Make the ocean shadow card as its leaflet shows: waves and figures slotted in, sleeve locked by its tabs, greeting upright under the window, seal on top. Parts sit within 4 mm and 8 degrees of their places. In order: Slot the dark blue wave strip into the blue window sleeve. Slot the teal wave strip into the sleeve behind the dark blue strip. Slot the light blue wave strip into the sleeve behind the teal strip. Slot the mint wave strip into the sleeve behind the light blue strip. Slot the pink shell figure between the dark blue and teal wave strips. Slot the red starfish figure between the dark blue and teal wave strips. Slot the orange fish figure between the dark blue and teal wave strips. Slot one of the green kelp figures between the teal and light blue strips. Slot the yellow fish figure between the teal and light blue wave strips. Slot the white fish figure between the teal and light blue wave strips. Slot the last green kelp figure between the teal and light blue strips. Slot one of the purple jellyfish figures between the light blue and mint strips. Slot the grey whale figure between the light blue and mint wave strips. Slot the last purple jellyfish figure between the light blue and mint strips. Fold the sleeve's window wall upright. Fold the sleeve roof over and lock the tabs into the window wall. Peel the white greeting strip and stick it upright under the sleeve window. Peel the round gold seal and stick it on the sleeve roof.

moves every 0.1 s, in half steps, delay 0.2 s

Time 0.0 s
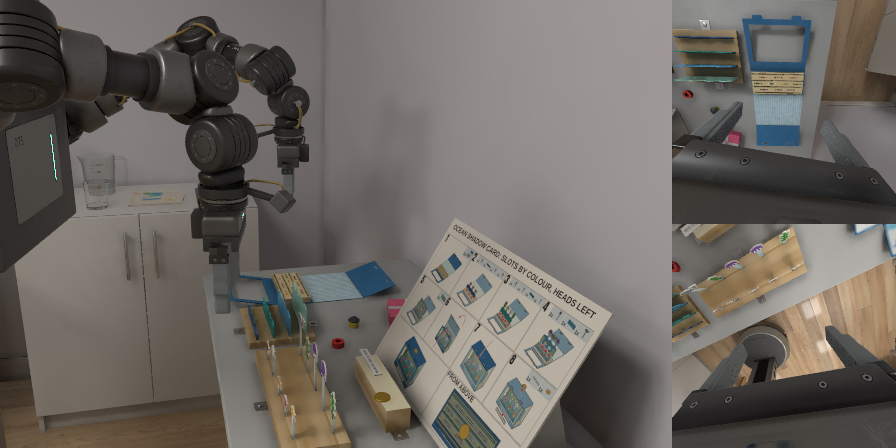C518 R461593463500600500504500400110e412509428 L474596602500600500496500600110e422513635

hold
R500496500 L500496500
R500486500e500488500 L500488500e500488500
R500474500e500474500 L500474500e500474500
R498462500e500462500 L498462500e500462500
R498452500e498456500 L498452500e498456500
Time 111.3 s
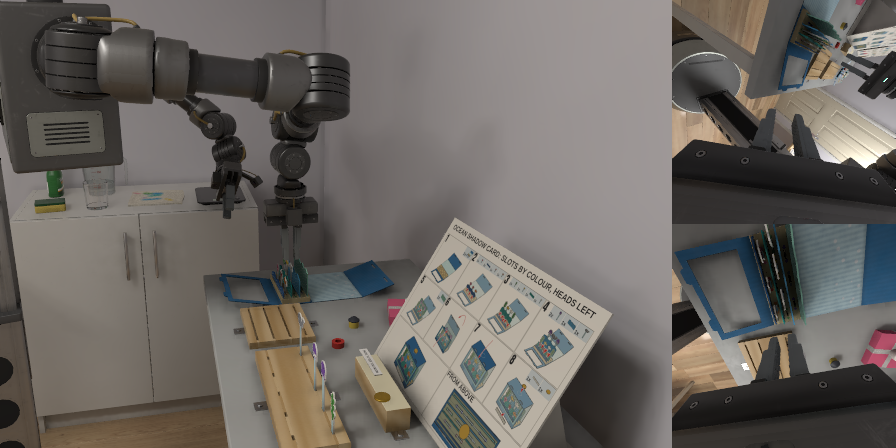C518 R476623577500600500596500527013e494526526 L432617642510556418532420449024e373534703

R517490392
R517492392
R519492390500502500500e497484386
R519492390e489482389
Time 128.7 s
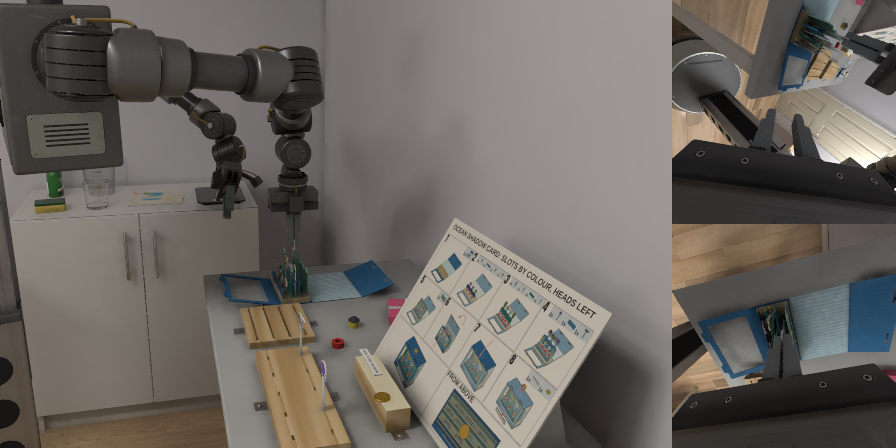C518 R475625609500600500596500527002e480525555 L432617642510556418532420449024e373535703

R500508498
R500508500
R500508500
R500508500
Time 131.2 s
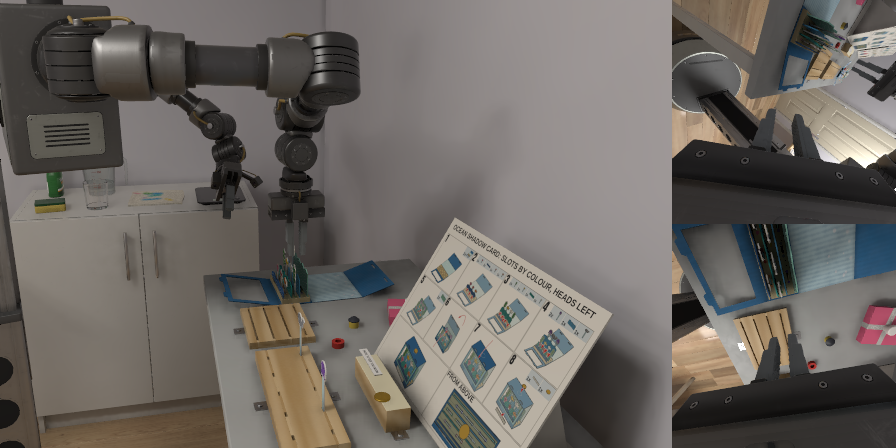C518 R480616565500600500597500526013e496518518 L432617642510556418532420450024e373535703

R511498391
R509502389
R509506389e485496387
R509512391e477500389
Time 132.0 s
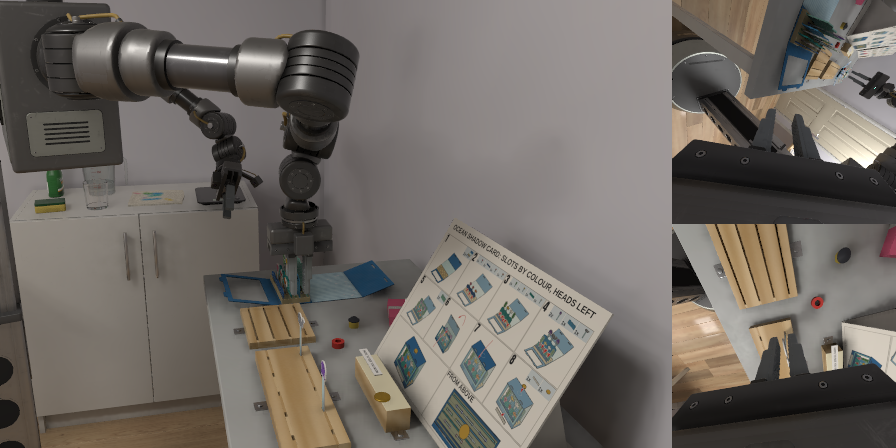C518 R484619520500600500597500525013e493517471 L432617642510556418532420449024e373534703

R501534486
R500528498
R500516502
R500506500
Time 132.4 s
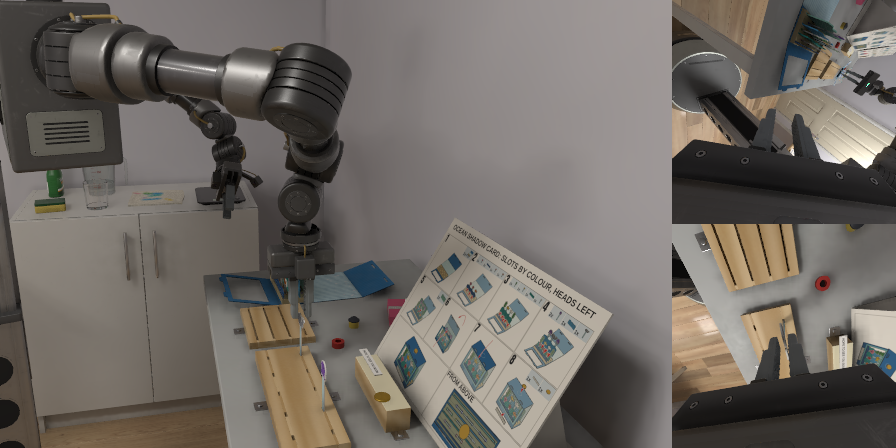C518 R485626513500600500597500525013e490522463 L432617642510556418532420449024e373534703

R500500498500502500500
hold
hold
R500500502500500500487
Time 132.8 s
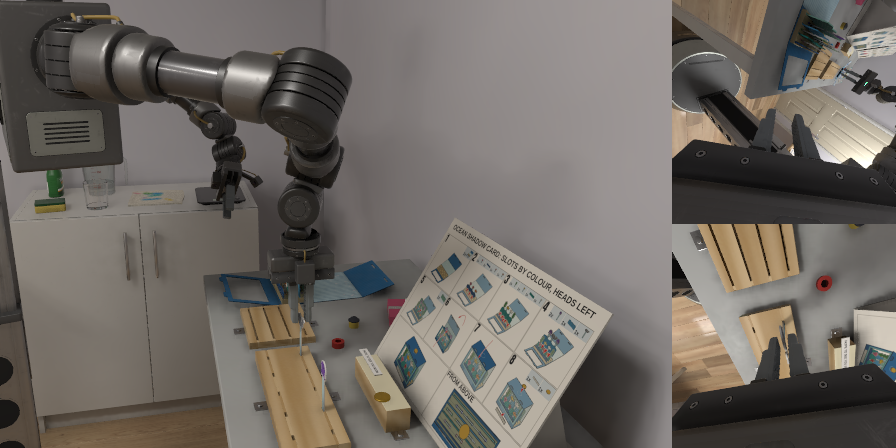C518 R485628513500600500597500525013e490523463 L432617642510556418532420449024e373534703

hold
hold
hold
R498488500
R498470500
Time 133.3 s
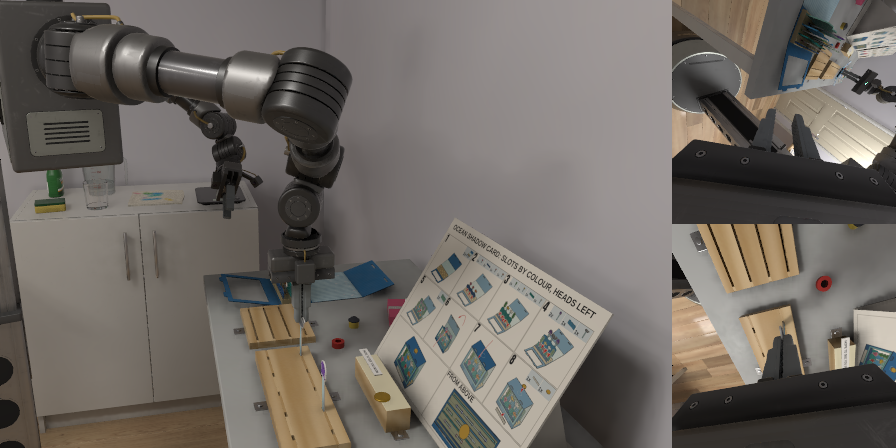C518 R485628513500600500597500524002e490523463 L432617642510556418532420449024e373534703

R500458504
R501456512
R501458534
R503462566e527472564
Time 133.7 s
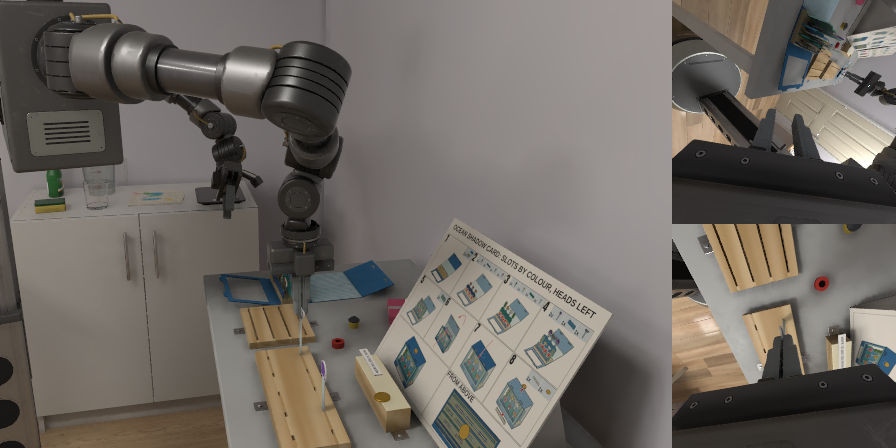C518 R485623513500600500597500524002e489520462 L432617642510556418532420449024e373534703

R501468590
R498470602500498500500
R496470607500498500500
R494472607500498500500
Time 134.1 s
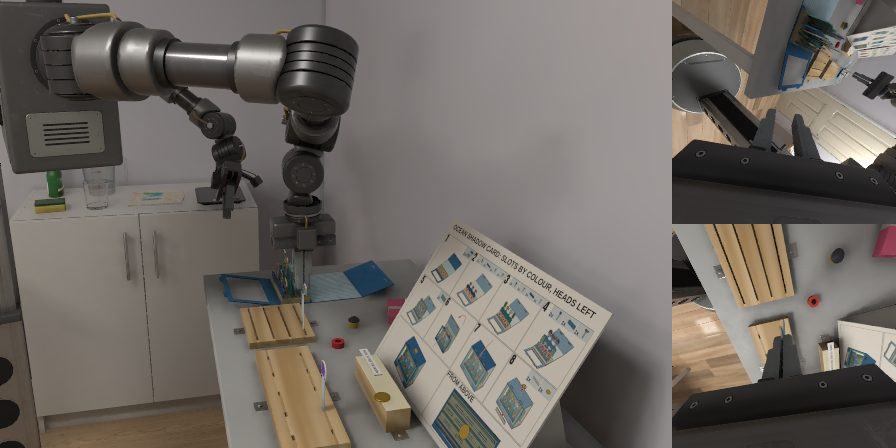C518 R485615525500600500597500524002e494515474 L432617642510556418532420449024e373535703

R490474605e511482607
R490476605e504478606
R491476607
R489480609500498500500
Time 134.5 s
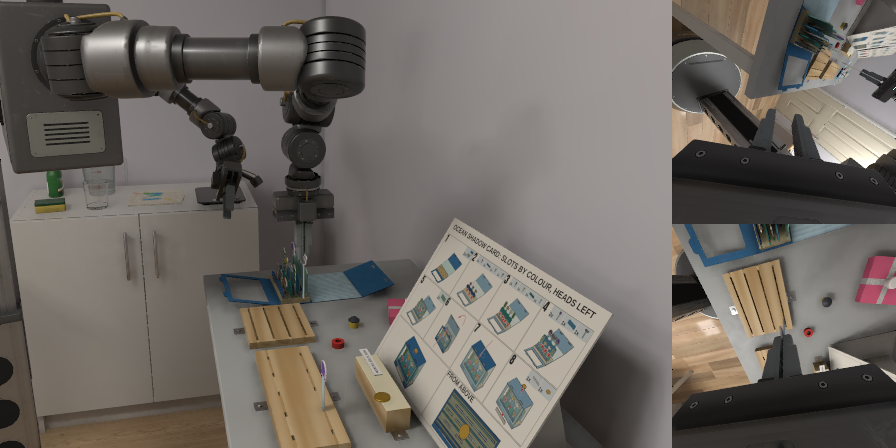C518 R484609547500600500597500526002e498512496 L432617642510556418532420449024e373535703

R486486605
R487490607
R487498607
R486508605502498500500e470506597
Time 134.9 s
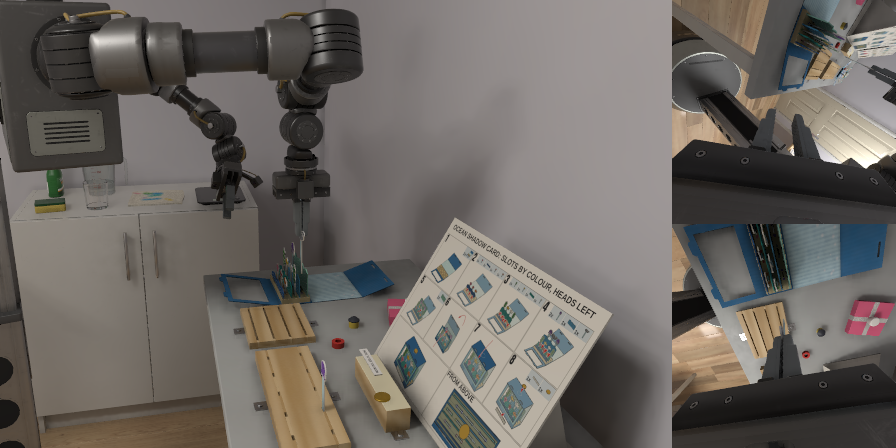C518 R482605570500600499596500527002e496509517 L432617642510556418532420449024e373534703

R487524593
R488542577
R490558553
R494572531
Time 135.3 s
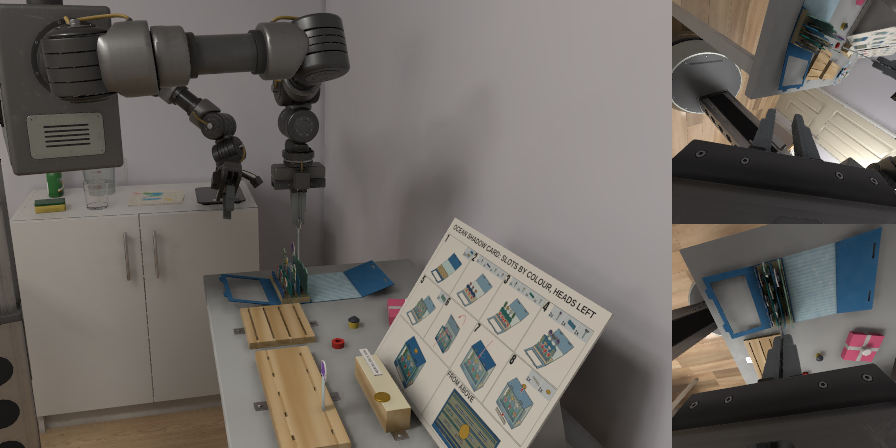C518 R479607591500600500596500527002e490511537 L432617642510556418532420449024e373535703

R499568514
R500552506
R500530500
hold
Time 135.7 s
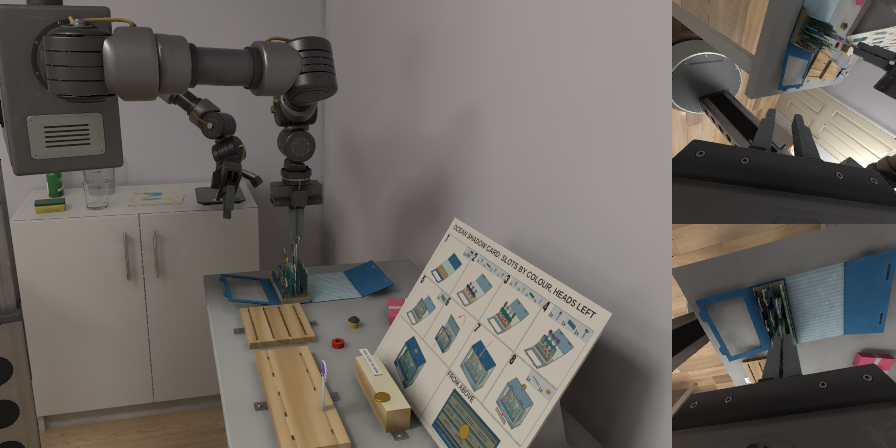C518 R478620599500600500596500527002e486522546 L432617642510556418532420449024e372535703

hold
hold
hold
R502502498
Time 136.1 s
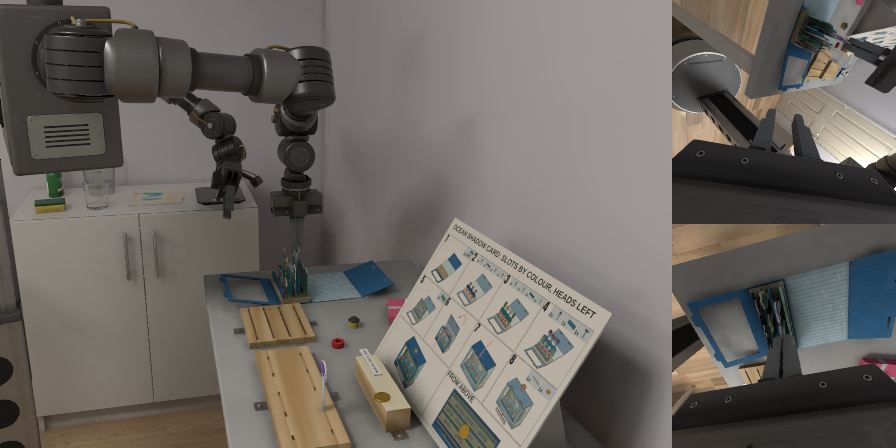C518 R478624599500600500596500527002e486525547 L432617642510556418532420449024e373535703

R502504498
R500506498
R500508498
R500508498
R500510498
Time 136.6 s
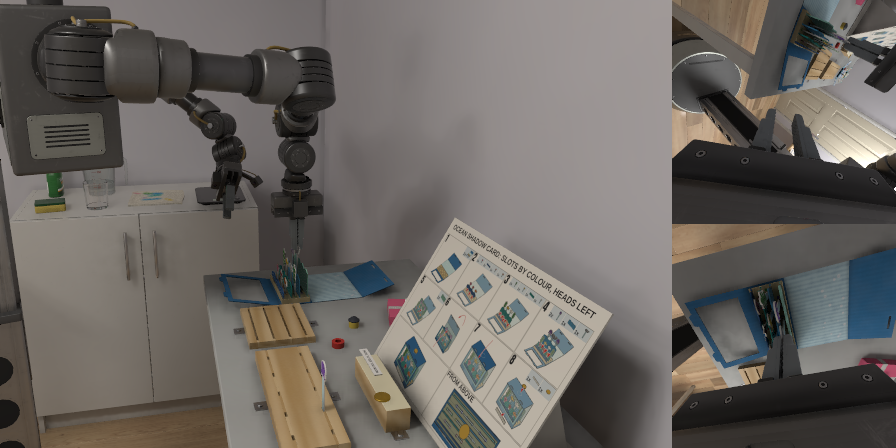C518 R478625599500600500596500527002e486525546 L432617642510556418532420449024e373535703

R498510500
R498510500
R500508500
R500506500
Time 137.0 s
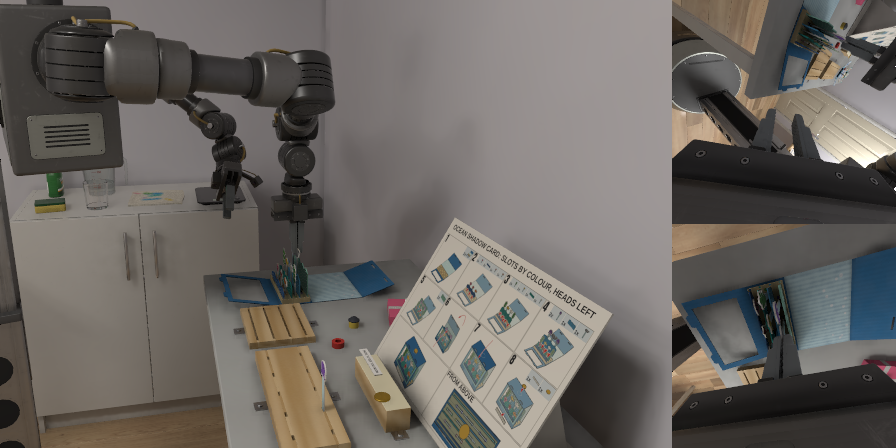C518 R478627599500600500596500527002e485527547 L432617642510556418532420449024e373535703

R500504500
hold
hold
R500502500500500500511
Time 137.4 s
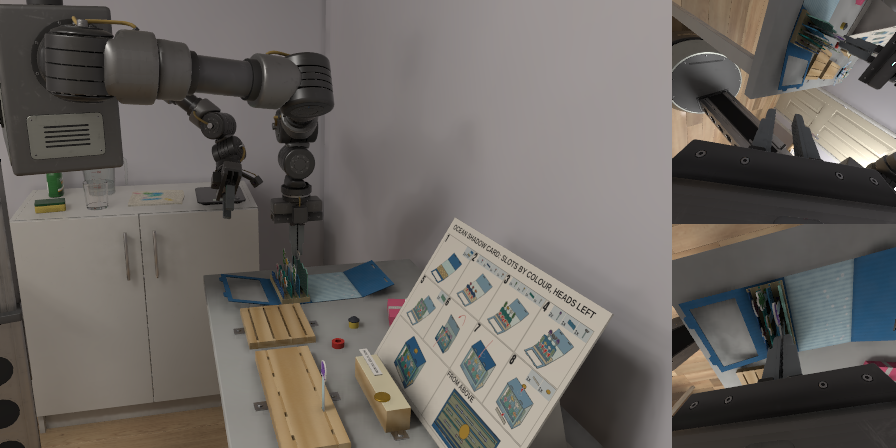C518 R478628599500600500596500527002e485527547 L432617642510556418532420449024e373535703

hold
hold
hold
hold
hold
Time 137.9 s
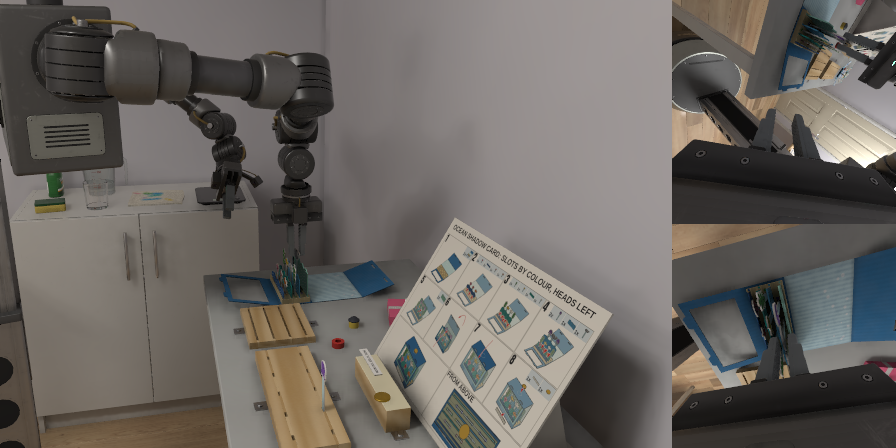C518 R478628599500600500596500527013e485528547 L432617642510556418532420449024e373535703

R500488498
R500468498e504472500
R501456490
R504456476
R508470449
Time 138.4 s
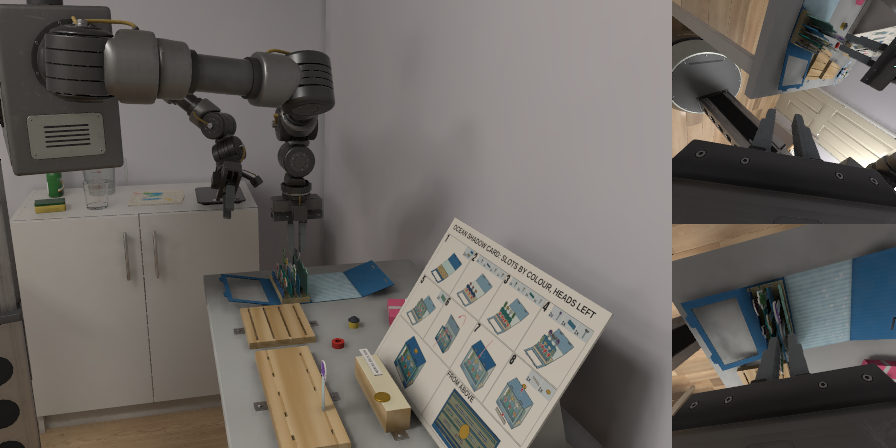C518 R478626599500600500596500527013e486525547 L432617642510556418532420449024e373535703

R514480421
R516492400
R517496390500502500500e534490401
R515498388e528490403
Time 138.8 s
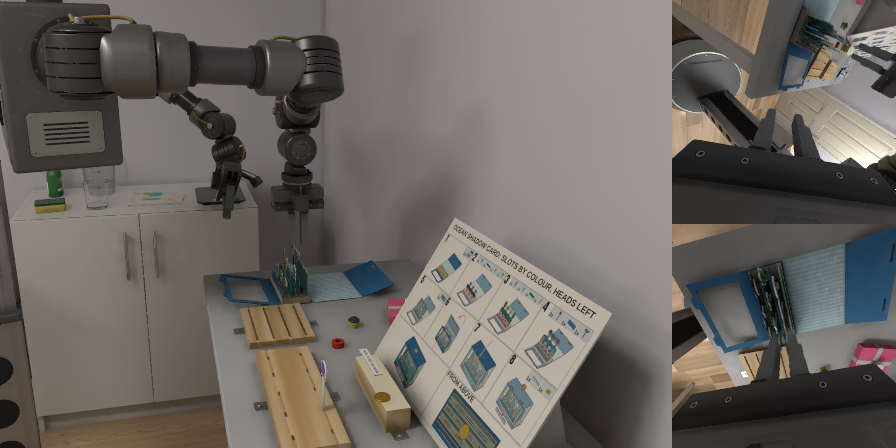C518 R479619589500600500596500527013e491520537 L432617642510556418532420450024e373535703

R513498389e522490396
R515498390e516490396
R515500390
R515500386498502502500
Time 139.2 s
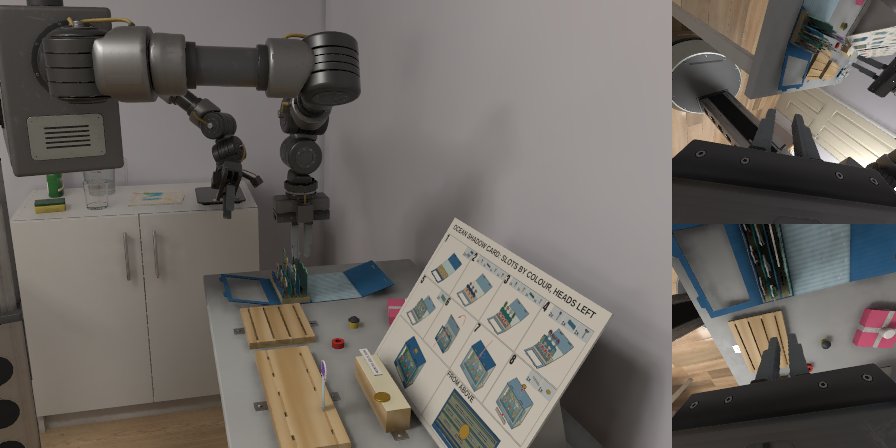C518 R483618566501600501596499526013e497518516 L432617642510556418532420449024e373535703

R515496388
R513496389
R513496389e483490387
R513496389e475488390
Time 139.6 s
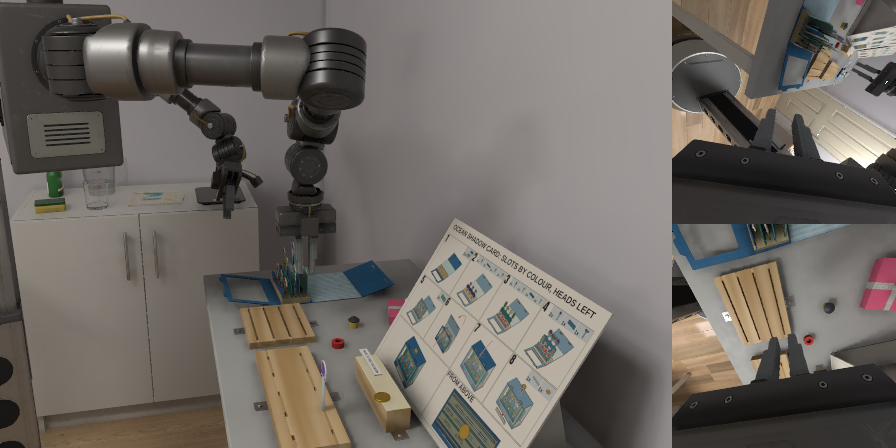C518 R486618543500600500597500526013e497517493 L432617642510556418532420449024e373535703

R513496389500502500500e467490388
R515498390
R515498388
R515498390e441514390 Le498500500
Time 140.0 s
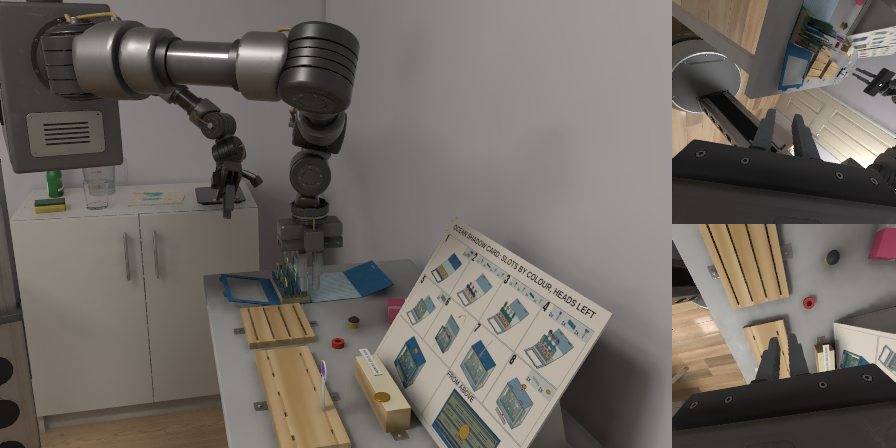C518 R489617520500600500597500525013e492515469 L432617642510556418532420449024e373535703

R513500389e436514399
R513504389
R515506390
R516512396
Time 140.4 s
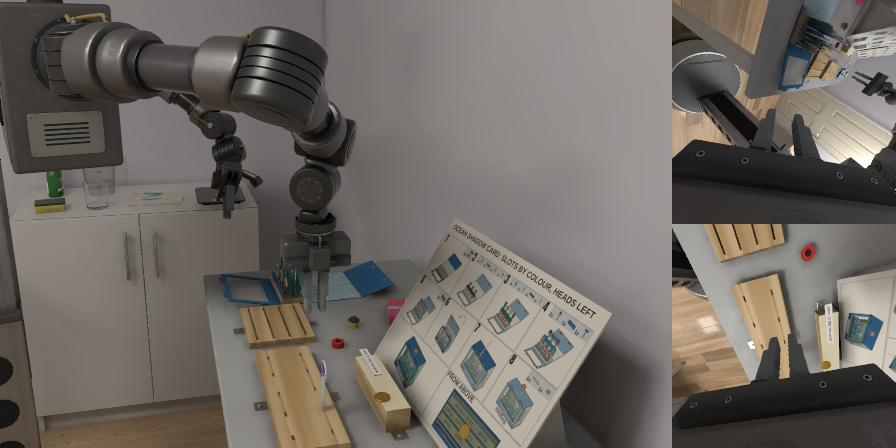C518 R492617497500600500597500525013e480516446 L432617642510556418532420449024e373535703

R515520407
R512528429
R509534457
R505534482
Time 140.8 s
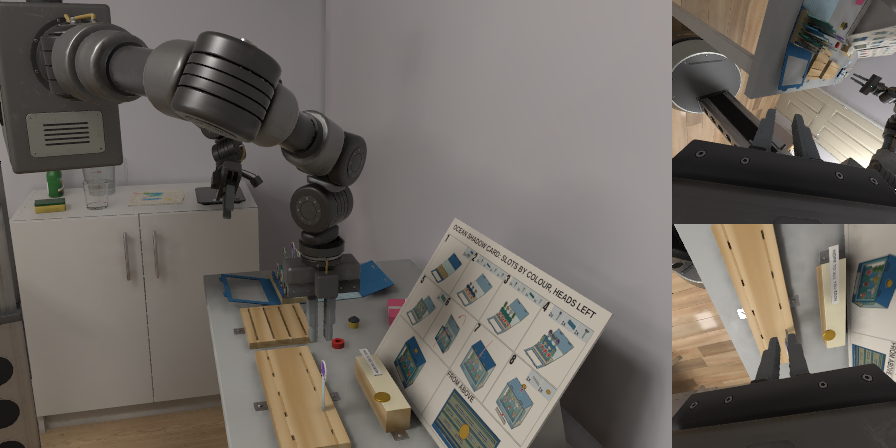C518 R495619475500600500597500525013e467518431 L432617642510556418532420449024e373535703

R500532494
R500522500
R500510500
hold
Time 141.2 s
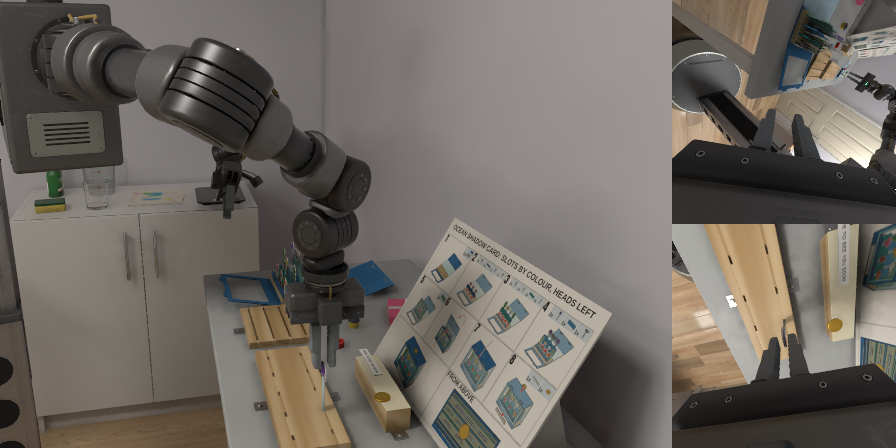C518 R496626469499600500597500525013e466520431 L432617642510556418532420449024e373535703

hold
hold
hold
hold
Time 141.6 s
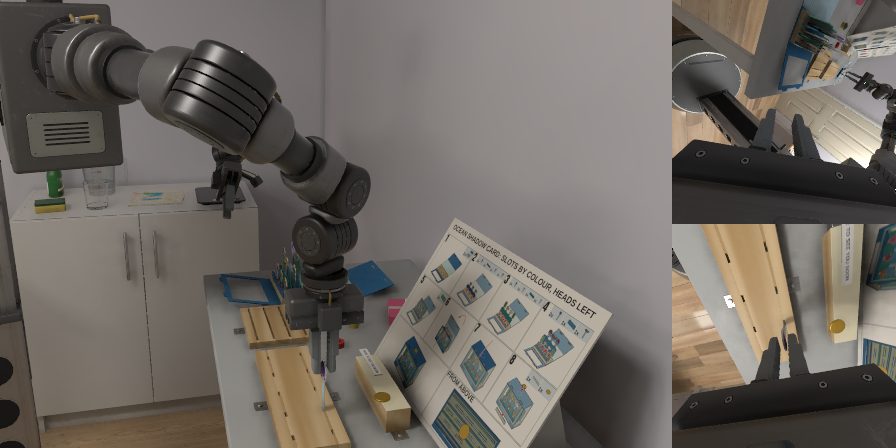C518 R496628469500600500597500525013e467520431 L432617642510556418532420449024e373535703

R500500502
hold
hold
hold
R498500502500500500487
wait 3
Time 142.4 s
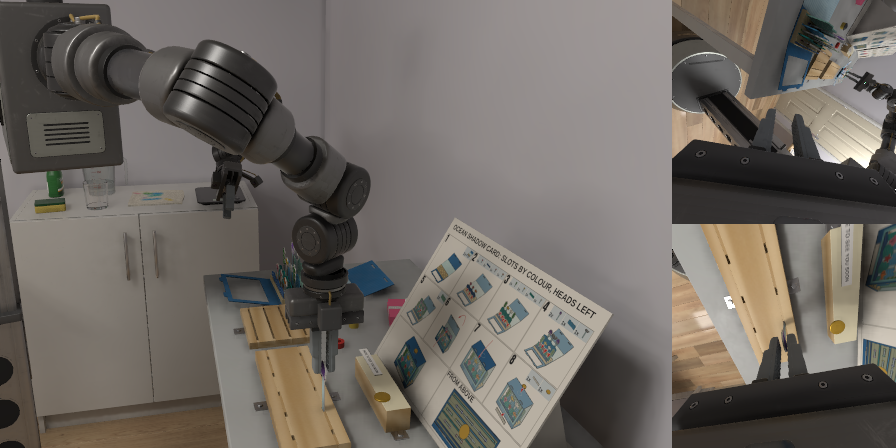C518 R496628470500600500597500525003e467520431 L432617642510556418532420449024e373535703

R500488498
R500470498
R500458504
R499456510
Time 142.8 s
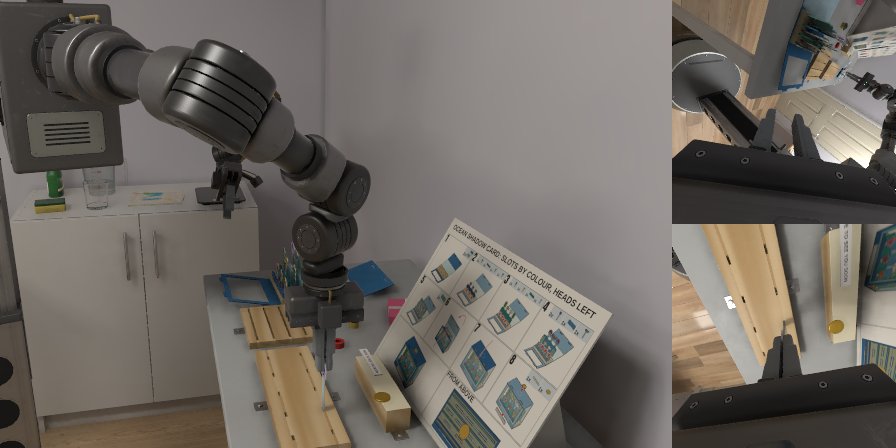C518 R496626470500600500597500525002e467520431 L432617642510556418532420449024e373535703

R499466532
R499482562
R499494588
R494500605
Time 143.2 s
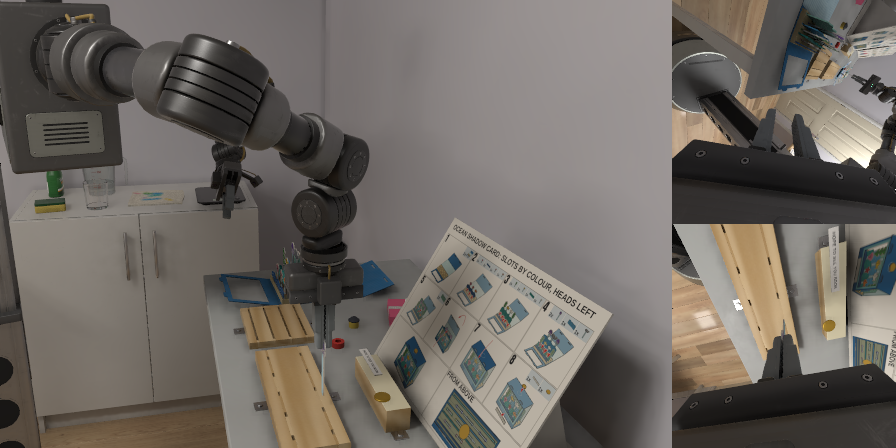C518 R495618474500600500597500525002e466518430 L432617642510556418532420449024e373535703

R491502611
R489500611
R485500610
R485498610500498500500e556502594
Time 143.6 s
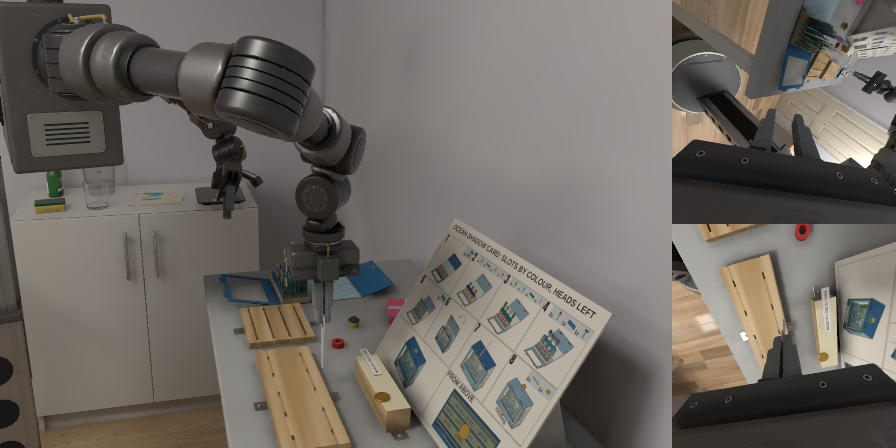C518 R495618496500600500597500525002e478519443 L432617642510556418532420449024e373535703

R485496610e552494602
R485492610
R485490610
R483488608
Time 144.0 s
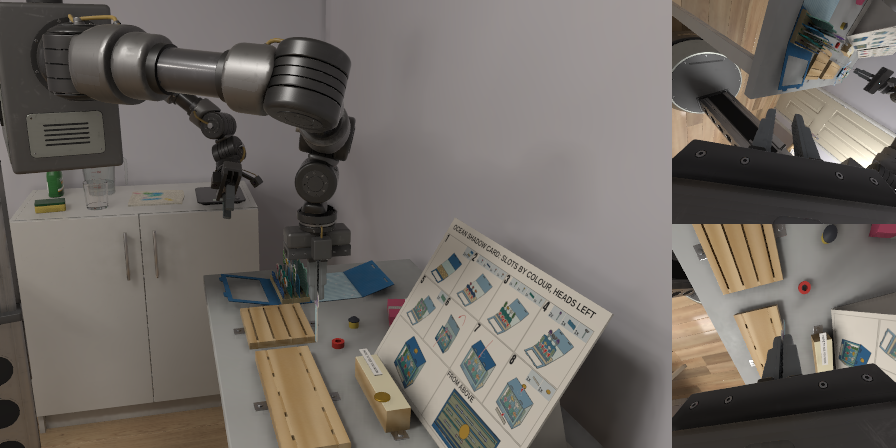C518 R491618518500600500597500525002e490519463 L432617642510556418532420449024e373535703

R483486608502498500500
R483484608
R483482608e511492611
R482480606e505488612
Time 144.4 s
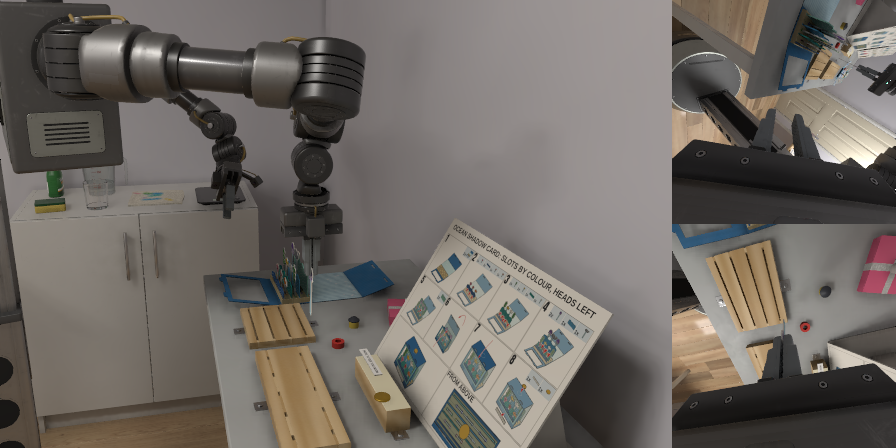C518 R488615541500600500597500526002e496519485 L432617642510556418532420449024e373535703

R485478608e498486604 L501506490
R483478608500498500500 L504520474
R482482604 L506536449
R484488600e480480602 L511550431
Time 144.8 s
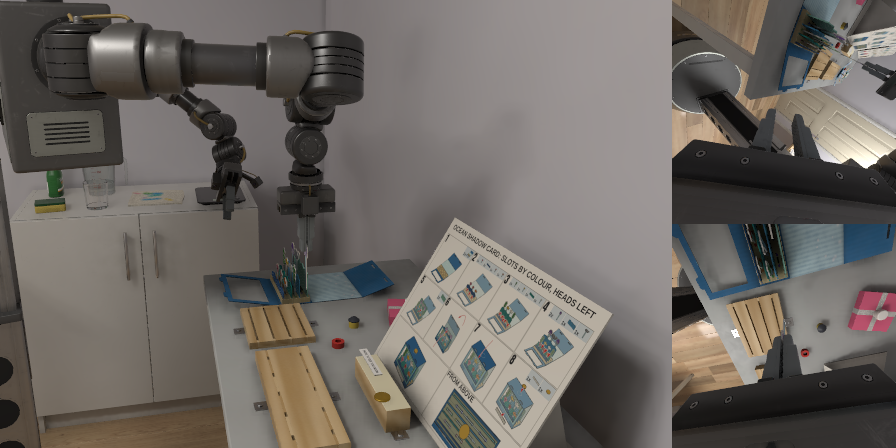C518 R485611564500600500596500526002e498517507 L432618641510556418532420449024e373535703

R487500589e477480592 L511560417
R491516569e480498572 L513564411
R494540545e484526547 L511560415
R498560526e488550527 L512552423
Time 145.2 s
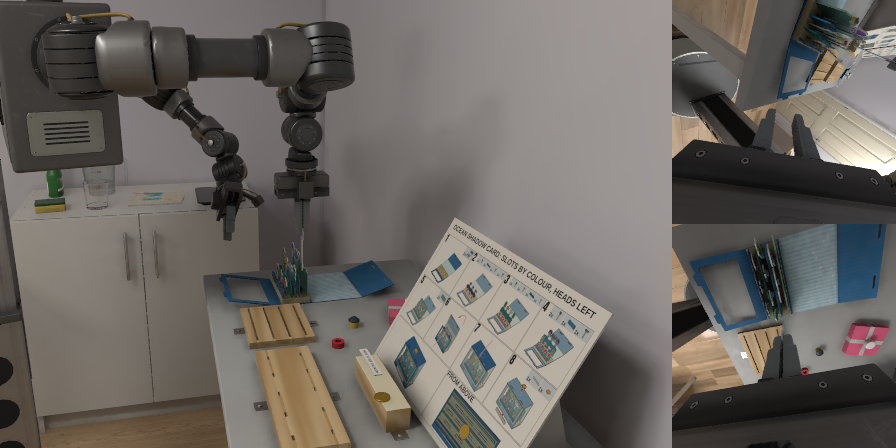C518 R481610583500600500596500527002e494514528 L434629626510556418532420449024e379544698

R499564512e491556517 L509544437
R500550504 L507530457
R500530502 L502518476
R498512500
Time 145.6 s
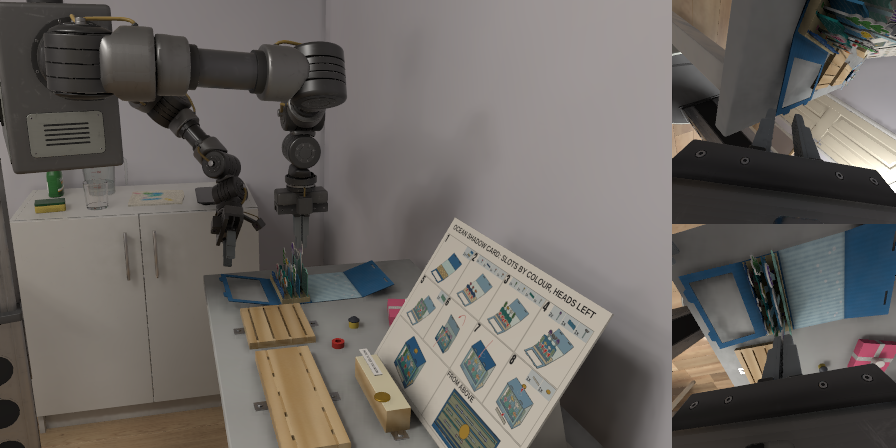C518 R481621588500600500596500527002e491522536 L436639611510556418532420449024e385555690

hold
L500500500
hold
hold
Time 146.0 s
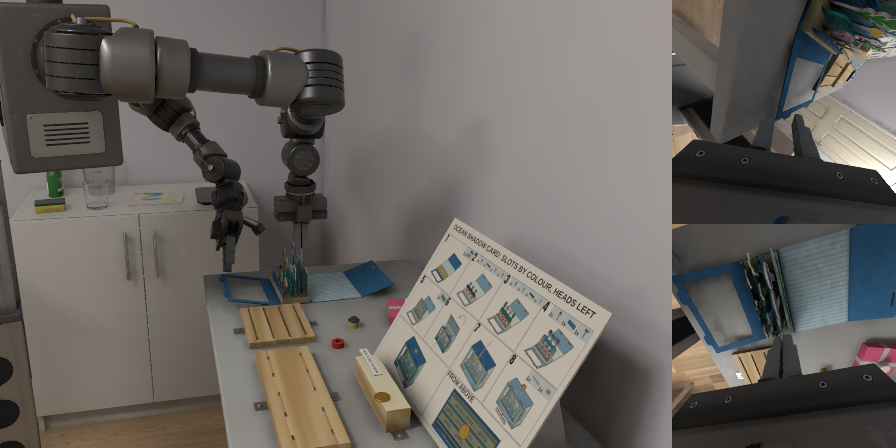C518 R481624589500600500596500527002e490525536 L436641610510556418532420449024e386557688

hold
R500502500
R500506500
R500510498
R500510498
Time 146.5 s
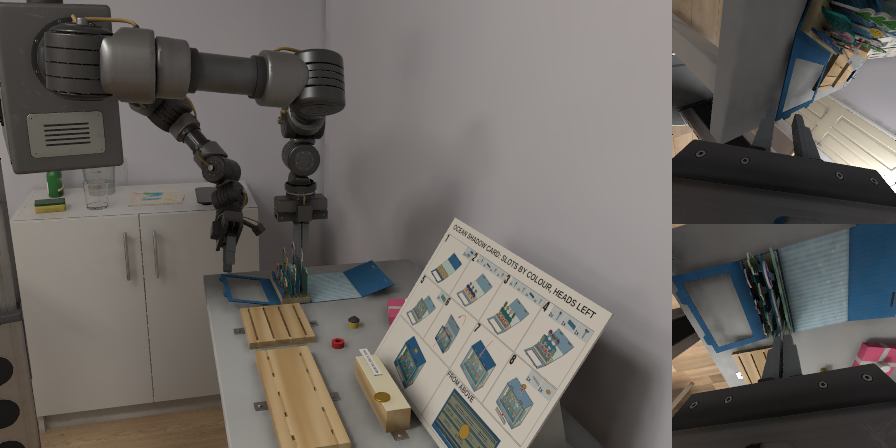C518 R481624589500600500596500527002e490525536 L437641609510556418532420449024e386557688

R500512500
R500512500
R500512500
R500510500
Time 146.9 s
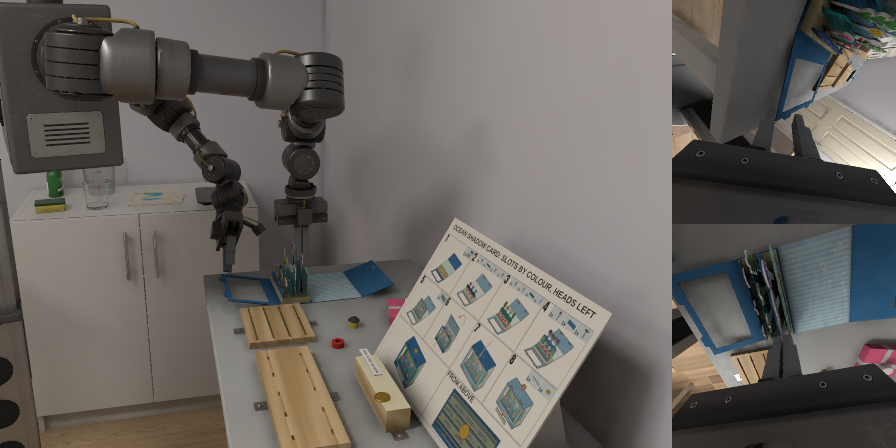C518 R481626588500600500596500527002e490527536 L437641609510556418532420449024e386557688

R500508500
hold
hold
L503508490
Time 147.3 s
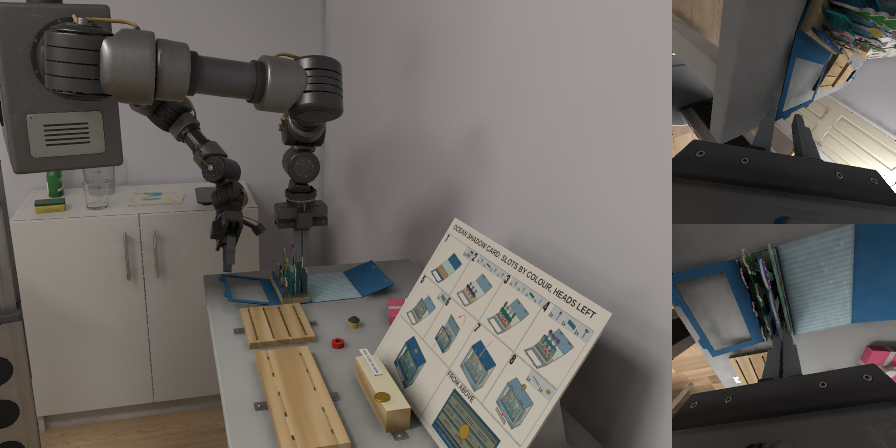C518 R481628589500600500596500527002e490528537 L437641609510556418532420449024e386557688

L504514478
L504516474
L504514478500498500500
L503510486
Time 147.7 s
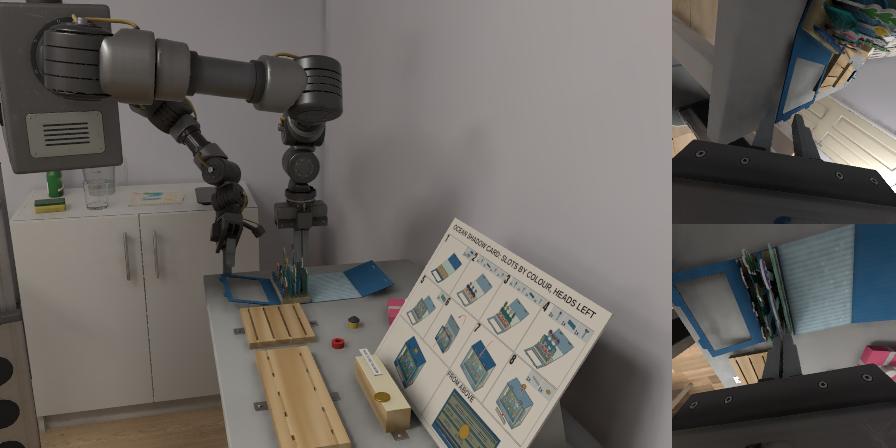C518 R481628589500600500596500527002e490528537 L437642607510556418532420449024e387558686

hold
L502498502500498502500
L502496502498496504500
L504494502498496506500
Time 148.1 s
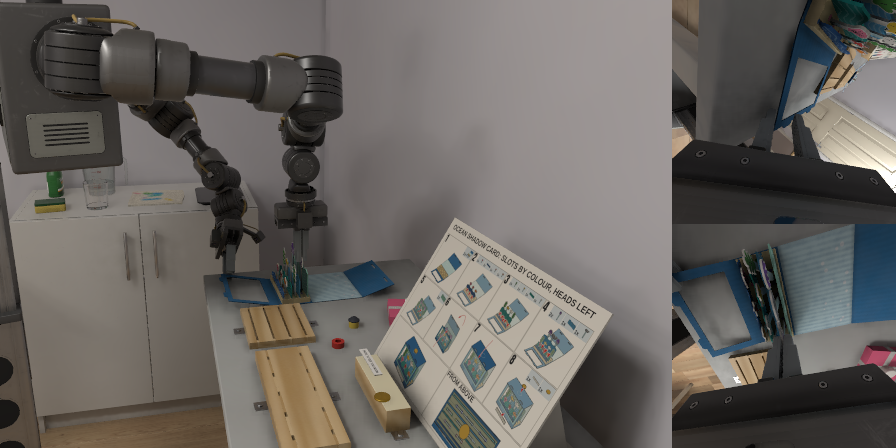C518 R481628588500600500596500527002e490528537 L437644604511556418532420450024e388561684

L504494500498496506500
L506490500499494508500
L506490502499492510500
L508486501497486516500
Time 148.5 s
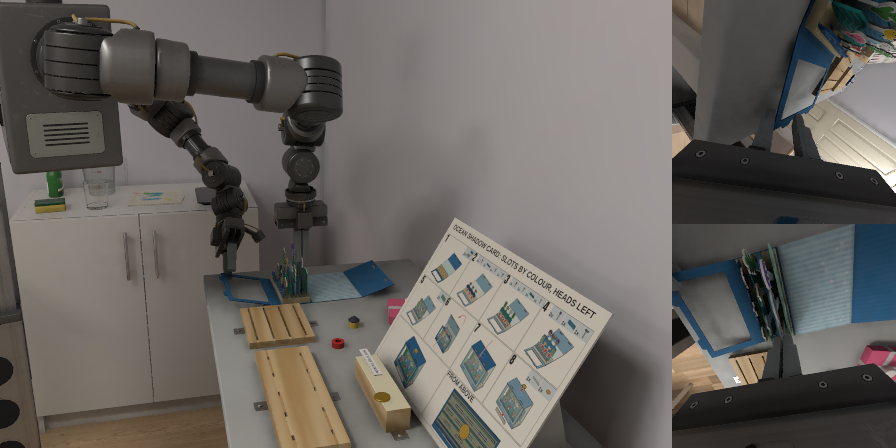C518 R481628589500600500596500527002e490528537 L438643604511556418537421451025e388560685

L512482503496482520500
L514480503494482523500
L516482503496480524500
L516484503496480524500
